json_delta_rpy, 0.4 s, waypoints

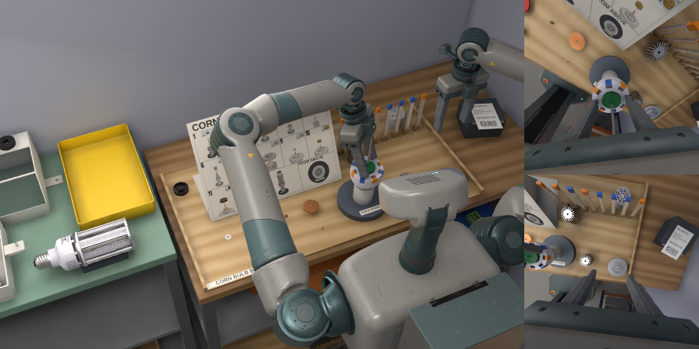R 494 -415 248, 0 0 -100, -1 -100 0, 72. L 498 -166 178, -22 -22 -95, 70 -72 0, 64. Base. Camera -465 514 1468, 61 -23 -76, -38 -93 -2

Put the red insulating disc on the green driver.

{"right": {"position": {"x": 0.0, "y": -0.2, "z": -0.1}}, "left": {"position": {"x": 13.3, "y": 47.0, "z": 19.3}, "rotation": {"roll": 1.3, "pitch": -1.6, "yaw": -1.5}}, "base": {"forward": 0.1, "left": -0.1, "turn_left": 0.0}}
